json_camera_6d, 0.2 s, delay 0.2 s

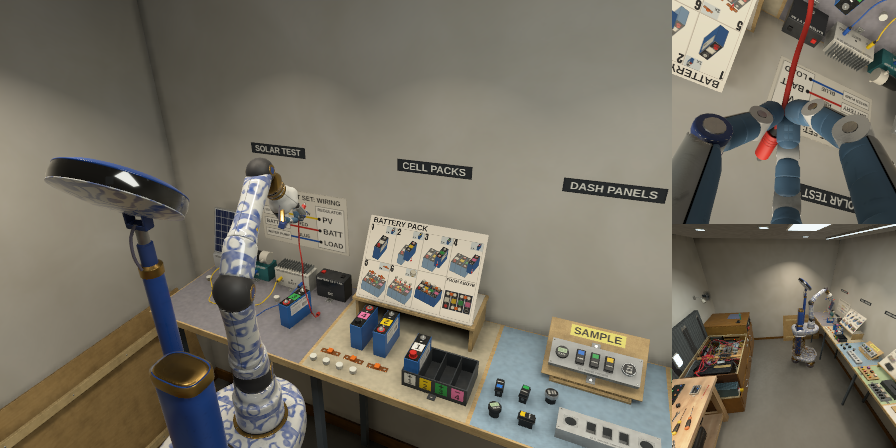R -117 -22 1446, 32 45 83, -86 -24 46, 0, tips 0 -9 147, 9 5 148, -2 5 146. Base. Camera 1114, -6 -90 -44
{"arm": {"position": [-0.117, -0.022, 1.446], "rotation": [-0.404, 0.860, -0.312, -0.857, -0.238, 0.456], "gripper": 0.000, "thumb": [0.000, -0.009, 0.147], "index": [0.009, 0.005, 0.148], "middle": [-0.002, 0.005, 0.146]}, "base": [0.000, 0.000, 0.000]}

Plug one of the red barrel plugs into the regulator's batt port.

{"arm": {"position": [-0.104, -0.042, 1.428], "rotation": [-0.390, 0.875, -0.287, -0.854, -0.228, 0.468], "gripper": 0.000, "thumb": [0.000, 0.003, 0.141], "index": [-0.007, -0.004, 0.138], "middle": [0.007, -0.004, 0.139]}, "base": [0.000, 0.000, 0.000]}
